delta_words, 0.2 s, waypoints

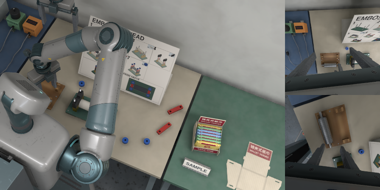R -261 1516 872, 0 100 -1, 72 0 69, 58. L -215 1324 1076, 0 100 0, 96 0 -27, 128. Base. Camera 1617, 9 86 49, 99 -10 0

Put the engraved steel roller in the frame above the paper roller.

R left 52 down 29 away 9 ccw 22 tipleft 1 L right 0 cw 1 B499500500
